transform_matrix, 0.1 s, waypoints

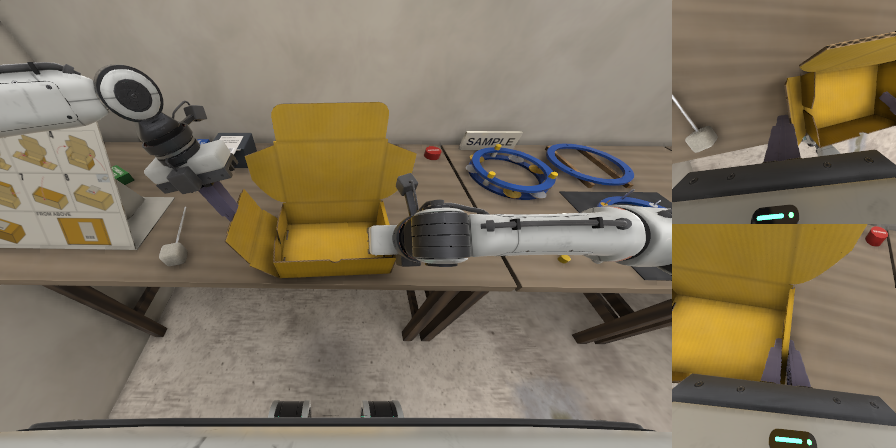R 462 -118 817, 58 2 -82, 4 -100 0, 9. L 469 208 881, 1 -24 -97, 4 -97 24, 0. Base. Head 0 49. Camera 147 0 1240, 66 0 -75, 0 -100 0
right matrix: 0.815 0.044 0.577 0.462 0.038 -0.999 0.023 -0.118 0.578 0.003 -0.816 0.817; gripper: 0.009
left matrix: 0.999 0.041 0.007 0.469 0.041 -0.971 -0.236 0.208 -0.003 0.236 -0.972 0.881; gripper: 0.000
base: 0.000 0.000 0.000
head: 0.000 0.854

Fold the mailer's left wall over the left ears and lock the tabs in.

right matrix: 0.818 0.045 0.574 0.462 0.031 -0.999 0.034 -0.118 0.575 -0.010 -0.818 0.815; gripper: 0.000
left matrix: 0.999 0.045 0.003 0.470 0.045 -0.987 -0.154 0.194 -0.005 0.154 -0.988 0.894; gripper: 0.035
head: 0.004 0.853
